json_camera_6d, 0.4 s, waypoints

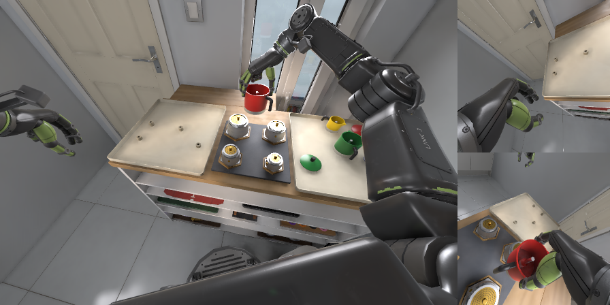R 106 -223 566, 1 65 76, -100 -1 2, 84, tips 15 -2 125, 24 97 126, 6 96 126, -10 42 56, -22 42 52. L -413 -18 401, 1 63 78, 36 72 -59, 31, tips 16 -24 124, 23 -69 125, 6 -70 125, -10 -40 66, -21 -39 59. Base. Camera 502, 0 -64 -77
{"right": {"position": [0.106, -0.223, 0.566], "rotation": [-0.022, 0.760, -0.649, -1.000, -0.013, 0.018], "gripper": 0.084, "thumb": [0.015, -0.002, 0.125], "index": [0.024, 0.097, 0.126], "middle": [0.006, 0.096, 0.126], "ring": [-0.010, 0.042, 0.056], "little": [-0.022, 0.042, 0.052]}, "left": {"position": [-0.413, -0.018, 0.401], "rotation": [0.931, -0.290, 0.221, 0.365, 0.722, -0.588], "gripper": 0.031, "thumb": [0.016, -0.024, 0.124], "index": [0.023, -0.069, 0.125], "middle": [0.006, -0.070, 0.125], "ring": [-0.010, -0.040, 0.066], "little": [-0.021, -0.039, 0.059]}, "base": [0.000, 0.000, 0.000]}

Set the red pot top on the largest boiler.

{"right": {"position": [0.051, -0.206, 0.578], "rotation": [0.066, 0.758, -0.649, -0.998, 0.055, -0.037], "gripper": 0.069, "thumb": [0.017, 0.014, 0.126], "index": [0.023, 0.086, 0.127], "middle": [0.006, 0.091, 0.126], "ring": [-0.011, 0.042, 0.056], "little": [-0.022, 0.042, 0.051]}, "left": {"position": [-0.413, -0.018, 0.401], "rotation": [0.931, -0.290, 0.221, 0.365, 0.723, -0.587], "gripper": 0.031, "thumb": [0.015, -0.024, 0.124], "index": [0.023, -0.069, 0.125], "middle": [0.006, -0.070, 0.125], "ring": [-0.010, -0.040, 0.065], "little": [-0.021, -0.039, 0.059]}, "base": [0.000, 0.000, 0.000]}
